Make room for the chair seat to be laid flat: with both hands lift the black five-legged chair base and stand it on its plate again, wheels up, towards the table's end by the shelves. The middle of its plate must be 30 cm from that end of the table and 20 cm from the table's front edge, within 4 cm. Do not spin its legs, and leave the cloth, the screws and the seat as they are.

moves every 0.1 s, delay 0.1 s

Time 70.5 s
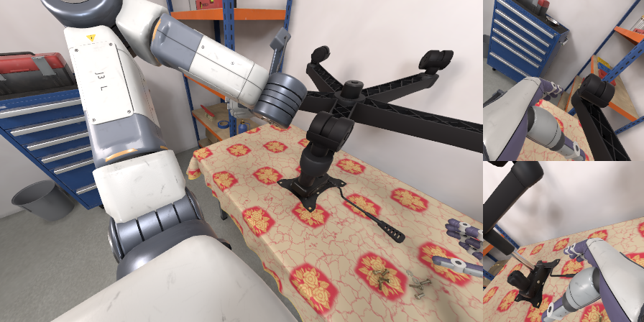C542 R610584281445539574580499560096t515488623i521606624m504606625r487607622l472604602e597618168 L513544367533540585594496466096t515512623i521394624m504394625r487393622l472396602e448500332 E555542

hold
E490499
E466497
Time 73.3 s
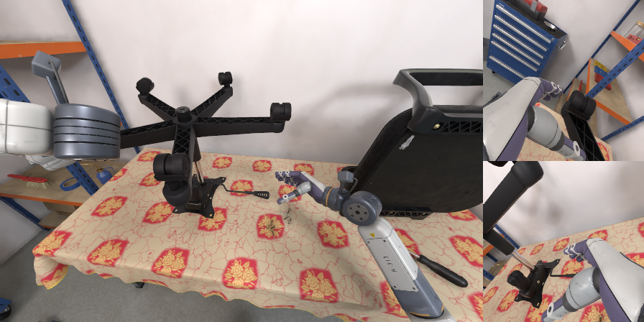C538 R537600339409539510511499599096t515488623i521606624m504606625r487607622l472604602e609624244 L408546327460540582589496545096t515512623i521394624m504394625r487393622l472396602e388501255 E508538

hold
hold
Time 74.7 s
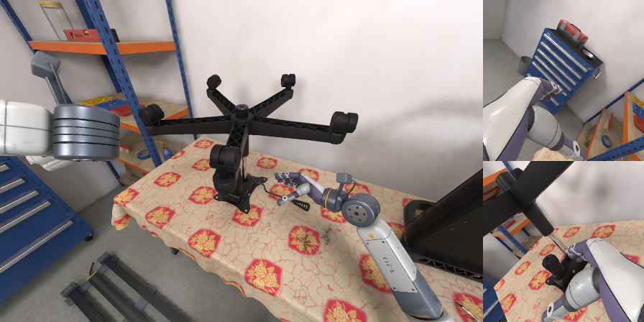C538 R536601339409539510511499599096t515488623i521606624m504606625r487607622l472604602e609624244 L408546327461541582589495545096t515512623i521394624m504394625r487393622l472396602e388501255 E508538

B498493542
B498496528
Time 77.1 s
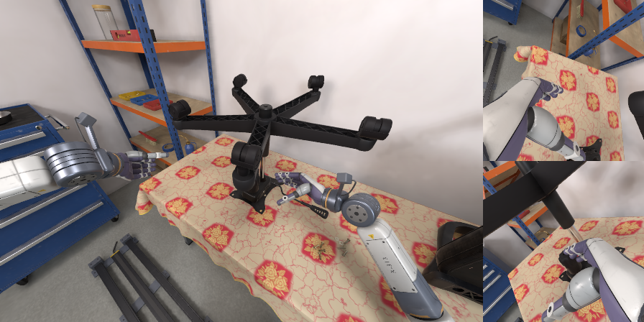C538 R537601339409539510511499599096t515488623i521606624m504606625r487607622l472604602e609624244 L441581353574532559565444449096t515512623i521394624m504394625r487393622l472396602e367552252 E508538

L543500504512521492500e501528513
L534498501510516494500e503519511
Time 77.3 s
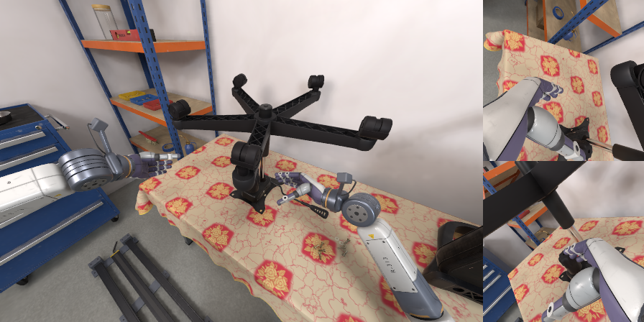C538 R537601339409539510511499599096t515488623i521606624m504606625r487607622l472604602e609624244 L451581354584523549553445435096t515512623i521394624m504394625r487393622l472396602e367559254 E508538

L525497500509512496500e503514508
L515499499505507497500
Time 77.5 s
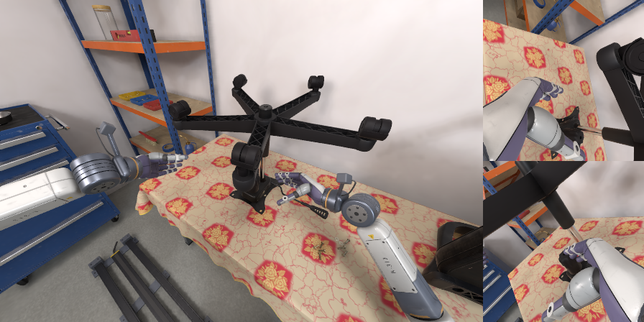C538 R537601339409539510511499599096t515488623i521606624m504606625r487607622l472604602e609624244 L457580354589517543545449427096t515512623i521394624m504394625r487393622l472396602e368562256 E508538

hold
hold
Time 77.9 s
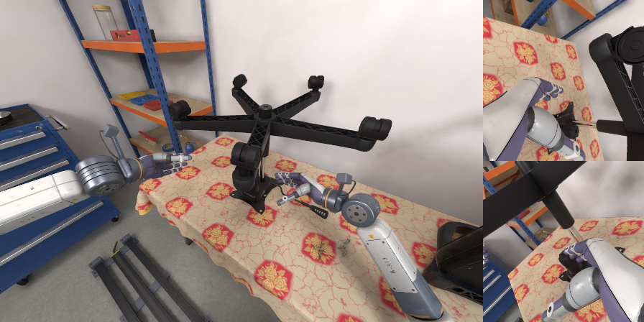C538 R537601339409539510511499599096t515488623i521606624m504606625r487607622l472604602e609624244 L458580354590515541543449425096t515512623i521394624m504394625r487393622l472396602e368563257 E508538

R506503519502495498500 L515502516503507503500
R509508530502493497500t500513501i500487500m500488500r500489500 L524505527506511502500t500494501i500507501m500505500r500505500l500503502
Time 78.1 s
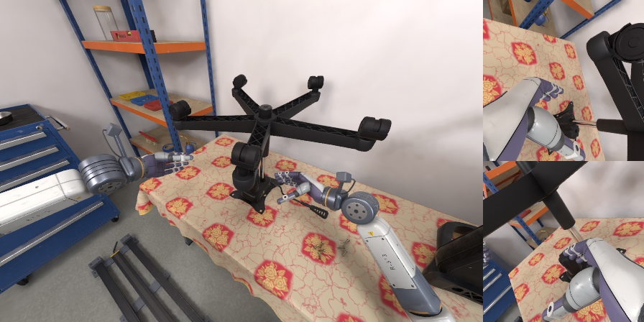C538 R538602343409540507507497600085t515496624i521596626m504597625r488597622l472597606e610622248 L461580357591517537540452422096t515509624i521399625m504398625r488397622l472398603e370570261 E508538

R510514535503492498500t500512500i500489500m500488500r500489500l501493503 L530507532508512502500t500494500i500505500m500505500r500505500l500504502
R510519536503493501500t500509501i500496501m500497500r500494500 L535508533511512501500t500495500m500505500r500505500
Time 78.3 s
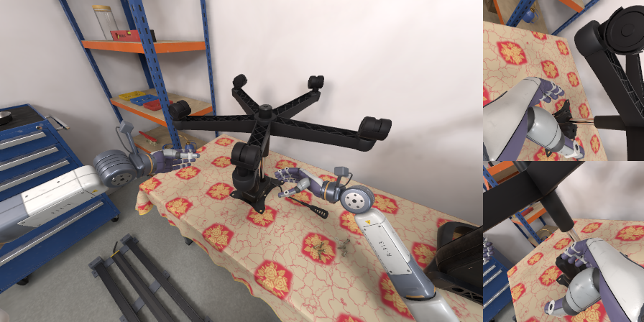C538 R539604350409542503501495600072t515503625i521590625m504591625r488592622l472595607e609620253 L467582363594516529534457416089t515505624i521402626m504400625r488400622l472400604e375579268 E508538

R510521535502496503500t500504500i500496500m500497500l500493503e483502521 L536508531513511500500t500491501i500504500m500503500l500503502
R509519535501499506500t500509500i500495500m500498500r500497500l500496501 L536508528514508499500t500499500i500501500m500502500
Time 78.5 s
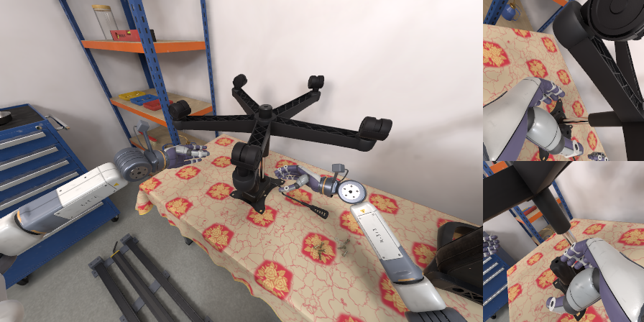C538 R541609357408540500497494600066t515507625i521588626m504589625r488589622l473590609e606620257 L475583369596514523526465410083t515502624i521404625m504403625r488403622l472402605e381586276 E508538

R509515537501501508500t501522497i500487499m500493499 L538507526515506498500i500499500
R509508538501503510500t500502500i500499500m500498500 L539506522516503497500
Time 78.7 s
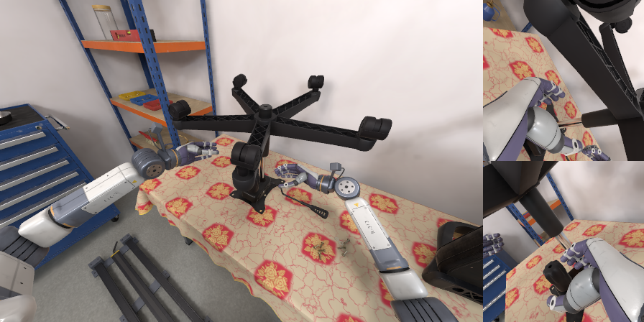C538 R543612365406534500497493600053t515516625i521582626m504586625r488587622l473588609e601621262 L483585375598510519521474406082t515501625i521405625m504403625r488403622l472404607e388592282 E508538

R508501538500505511500t500493500i500503500m500499500 L541503518516502496500i500499500
R507493537500506511500 L542501515516500495500
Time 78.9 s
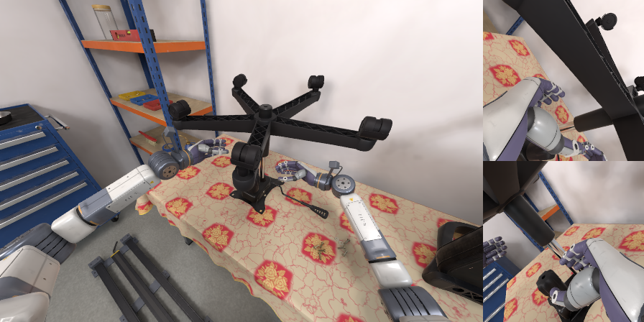C538 R545612373403526503501493600054t515515625i521583626m504585625r488586622l473588609e597620267 L491585379598506518519485403083t515502624i521404625m504404625r488403622l472404607e395598286 E508538

R506488536500506511500 L544498513516499495500
R505487530500505509500 L538498510513498496500
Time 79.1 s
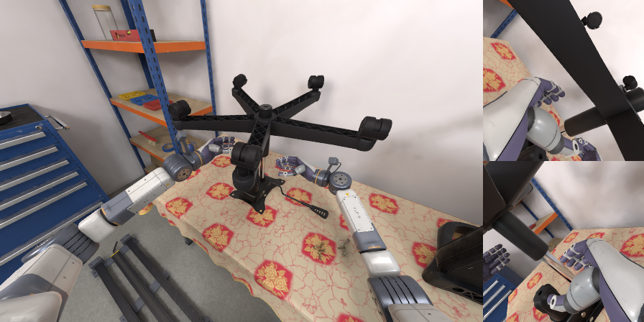C538 R546609381402518506505493600060t515509625i521585626m504585625r488586622l473588609e593618273 L501585382598500519519496402083t515502624i521404625m504404625r488403622l472404607e405605289 E508538

R503489522500505506500 L530498507510498497500
R501493511500503503500 L516498503506498498500
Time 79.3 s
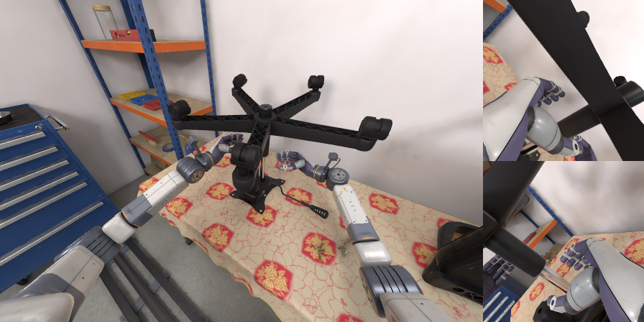C538 R546606386401513510509493599061t515509625i521585626m504585625r488586622l473588609e590616276 L507584383598497520520503402083t515502624i521404625m504404625r488403622l472404607e413611290 E508538

L505499500
hold
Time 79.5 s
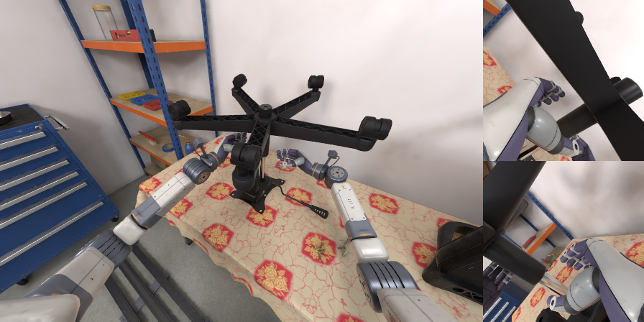C538 R546606387401512510510494599061t515509624i521585626m504585625r488586622l473588609e590616277 L509584384598495521521505402083t515502624i521404625m504404625r488403622l472404607e416613290 E508538

R500500500
R499500501t500505500i500496500m500495500r500495500l500494500 L502499501t500494500i500506500m500506500r500506500l500505502
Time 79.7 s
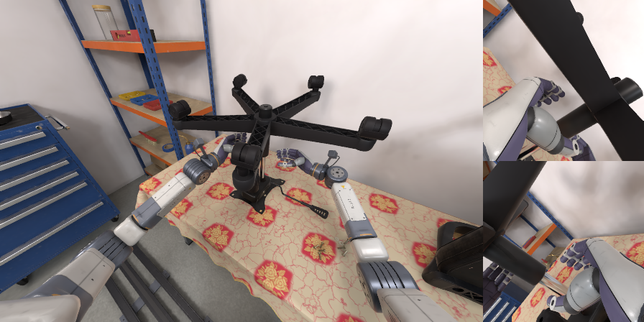C538 R546606387401512510510494599061t515509624i521585626m504585625r488586622l473588609e590616277 L509584384598495521521505402083t515502624i521404625m504404625r488403622l472404607e416613290 E508538

R491501505 L510498505i500511500m500510500r500511500
R481501508i500496500m500495500r500495500l500495500 L520497509500501500500i500505500m500505500r500505500l500505502
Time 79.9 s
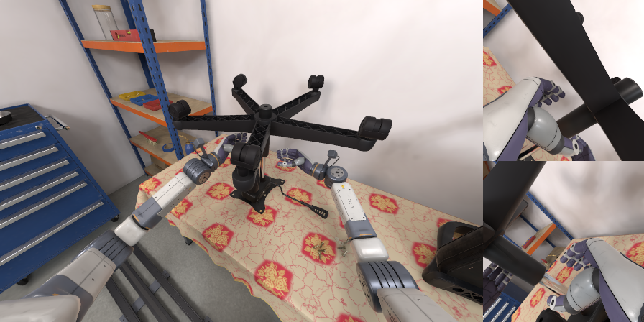C538 R545606388401512511510494599055t515512625i521582626m504582625r488582622l473583609e589615278 L511583385598495521521505402073t515498624i521409626m504409625r488409622l472408608e418613291 E508538

R473501509499500500500t500504500i500495500m500495500r500495500l500496500 L526496512t500495500i500504500m500505500r500505500l500503501
R469502509t500504500i500495500m500495500r500495500 L530493512t500495500m500501500
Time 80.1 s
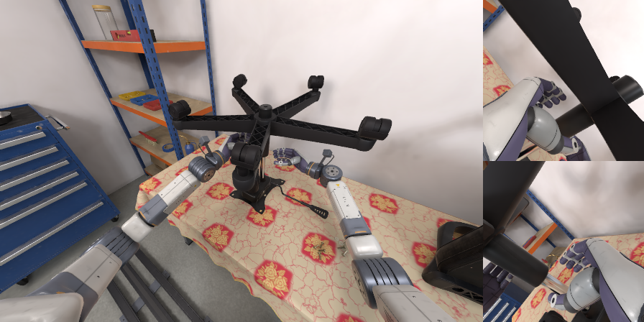C538 R540606390401512510510494599050t515514625i521580626m504579625r488580622l473581609e587615279 L516583387598495520520505402069t515496624i521412626m504411625r488411622l472410609e422612294 E508538

R468501509t500504500 L532491510t500483500i500509500m500504500
R469501507t500507499i500496499r500494500l500495500 L530490509t500495500i500502500m500501500r500505500l500505500e536503509
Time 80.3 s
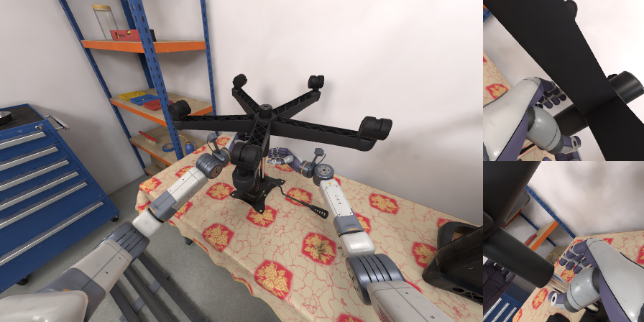C538 R533606391401512510510494599045t515517625i521577626m504576625r488577622l473579609e583614281 L523581389598495520520505402061t515490624i521415626m504413625r488413622l472411609e429612297 E508538

R475500505t500503500i500495500m500496500l500495500 L524492507t500485499i500508500m500506500r500507500l500507500e530502506
R483501503t500504500i500495500m500495500r500495500l500495500 L517495504499500499500t500497500i500505500r500505500l500503499
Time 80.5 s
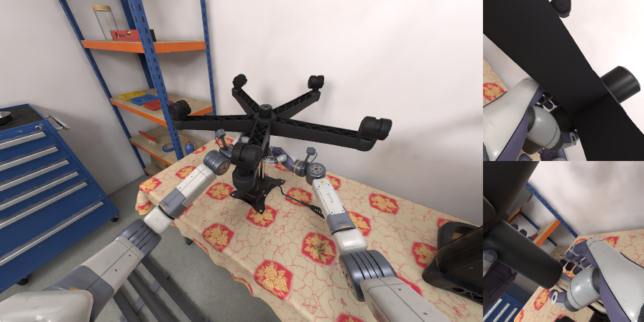C538 R527607393401512510510494599039t515520624i521574625m504575625r488573622l473575609e580614282 L528579391598495519520505402053t515485624i521417626m504415625r488417622l473416610e436612299 E508538

R491500501t500503500i500496500m500495500r500495500l500495500 L508497502m500505500r500505500l500503499
Rt500504500i500495500m500495500r500495500l500495500 L502499501t500505500i500505500m500505500r500505500l500504500
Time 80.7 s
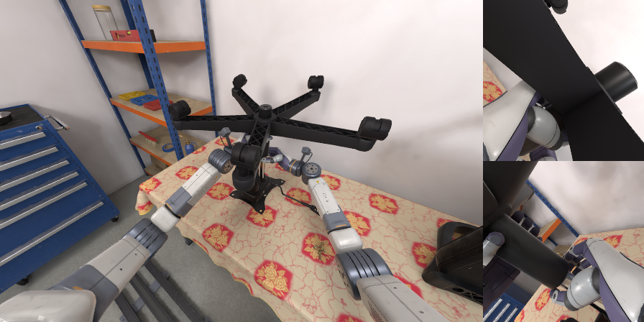C538 R525607393401512510510494599035t515521624i521571625m504571625r488570622l473573609e579614283 L530578391598495520520504402046t515481624i521422626m504419625r488420622l473418609e438612300 E508538

Rt500504500i500495500m500495500r500494500l500495500 Li500505500m500505500r500505500l500506500
Rt500504500i500495500m500495500r500494500l500495500 Li500505500m500505500r500505500l500506500
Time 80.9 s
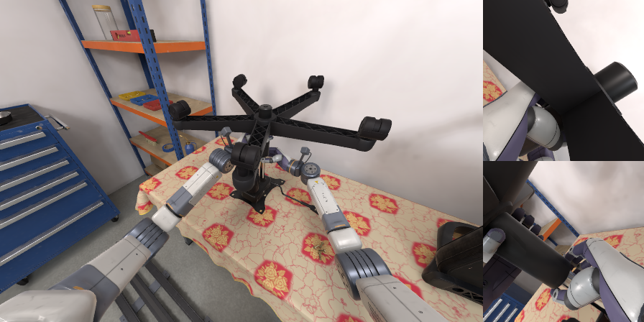C538 R525607393401512511510494599029t515524624i521568625m504568625r488567622l473570609e579614283 L530578392598494520520504402046t515485624i521425626m504422625r488423622l473421609e438612300 E508538

Rt500504500i500495500m500495500r500494500l500495500 Li500506500m500505500r500505500l500505500
Rt499504500i500499500m500495500r500494500l500495500 Li500506500m500505500r500505500l500505500
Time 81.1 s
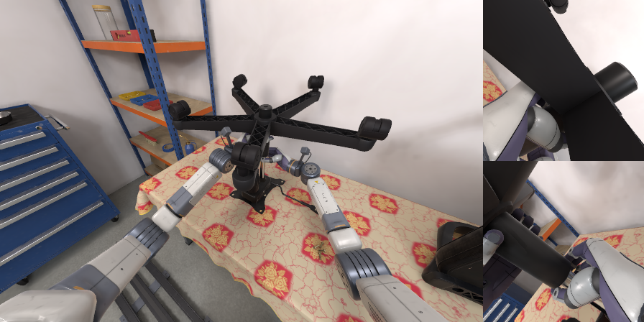C538 R525607393401512511510494599024t516526624i521566626m504565625r488563622l473566609e579614283 L530578392598494520520504402044t515486624i521428626m504425625r488426622l473424609e438612300 E508538

Rt499504500m500495500r500494500l500495500 Li500506500m500505500r500505500l500501500
Rt500504500i500501500m500495500r500494500l500495500 Li500506500m500505500r500505500
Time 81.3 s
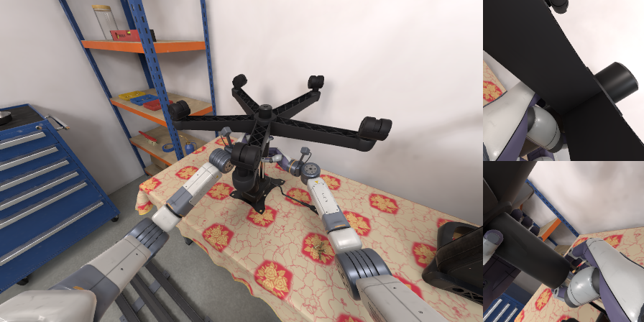C538 R525607393401512511510495599020t515528624i521566625m504562625r488560622l472564609e579614282 L530578392598494520520504402041t515486624i521432626m504428625r488429622l473426609e438612299 E508538

Rt500505500m500495500r500497500l500499500 Li500501500m500505500r500501500
Rt500499500m500495500r500500499l500501500 Lm500505500
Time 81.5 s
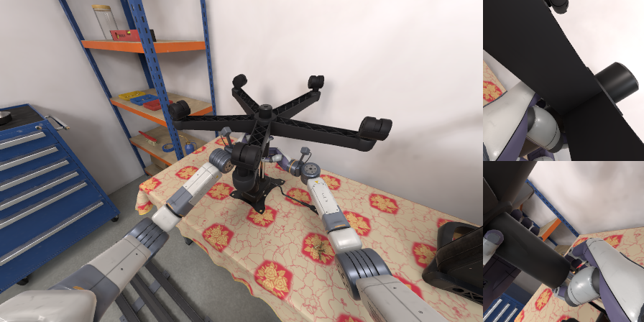C538 R525607393401512511510494599018t515529625i521566626m504559625r487558623l472562609e579614282 L530578392598494520520504402039t515486624i521433626m504431625r488430622l473425609e438612299 E508538

Rm500495500 Lm500505500r500499500
Rm500495500 Lt500496500i500504499m500501500r500501500
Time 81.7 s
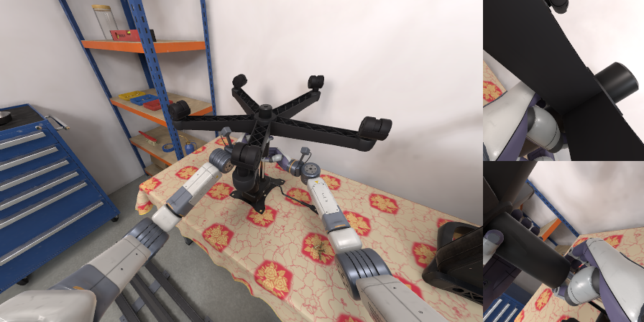C538 R525607393401512511510494599018t515528625i521566626m504556625r487559622l472564609e579614282 L530578392598494520520504402038t515486624i521432626m504433626r488429622l473425609e438612300 E508538

Rm500495500 Lt501481497i500511497m500504498r500503499l500501500
Rt501512497i500494498m500498498r500498499l500499500 Lt502469493i500517495m500507497r500505499l500502500
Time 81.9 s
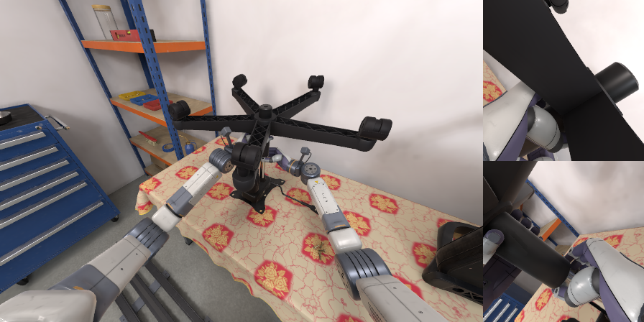C538 R525607393401512511510494599017t515528625i521566626m504553626r487559622l472564609e579614282 L530578392598494520520504402033t516481624i521433625m504434626r488430622l473425609e438612299 E508538

Rt503525492i500487496m500496497r500497499l500498500 Lt503465489i499521493m500510496r500506498l500503500
R500498500t504535485i499481494m500492495r501495498 L499497499t502469490
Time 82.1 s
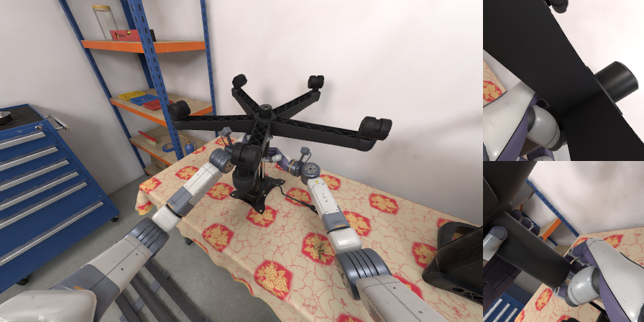C538 R525607393401512510510494599011t515532624i521563624m504553625r487559622l472564609e579614282 L530578391598494520520504402027t516477623i521434625m504435625r487431622l473425609e438612299 E508538

R501494500t504533485m501491495r501494498l501496499 L499494499t502469490i499523492m500511496r501506499l500504500
R502489500i500486495 L498489499
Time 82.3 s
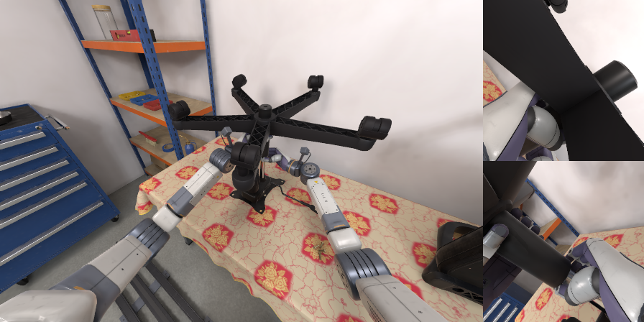C538 R524607392401513510510495599005t516535623i520558623m504552624r488558621l472564610e579614282 L531578392598495520520504402026t515477623i520435625m504435625r487431621l472425609e439612299 E508538

R502481500t503531486i501489496m501494497r500496499l500496499e501498502 L498483498
R500472499l500497499e505495503 L494475497501500500500t504469490i499521493r500505499l501504500
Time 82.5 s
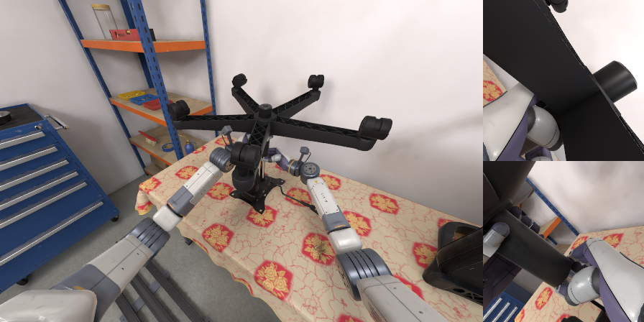C539 R524607392401513510510496599004t515535623i520556622m505552624r488558622l472565609e578614281 L531577391598495520520503402024t513477623i521437625m504437624r488433621l472426609e439612299 E508538

R496462497502501501500e512490505 L489465494
R488454493r501495498e518486506 L482457490t506468489i500518494m501507497l501503500
